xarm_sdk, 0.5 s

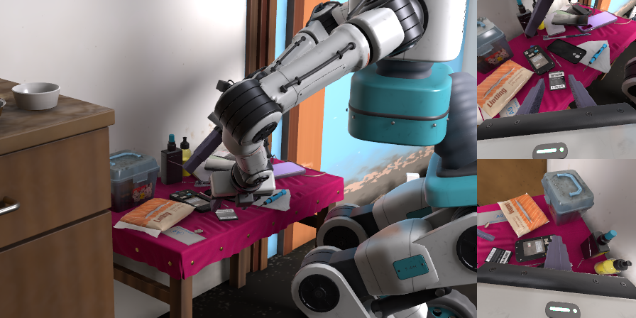R 528 -68 72, 55 45 -71, 63 -77 0, 0. L 391 48 39, 40 -67 -63, -86 -51 0, 58. Base. Camera -95 1618 706, 27 -91 -32, -96 -29 2
right.set_servo_cartesian([528.0, -67.9, 72.4, -179.9, -45.1, 39.2])
right.set_gripper_position(0)
left.set_servo_cartesian([390.8, 48.0, 39.3, 179.9, -50.8, -59.2])
left.set_gripper_position(382)
base.move(0.0, 0.0, 0.0)

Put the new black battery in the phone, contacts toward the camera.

left.set_servo_cartesian([395.5, 39.8, 19.0, 179.9, -50.7, -59.1])
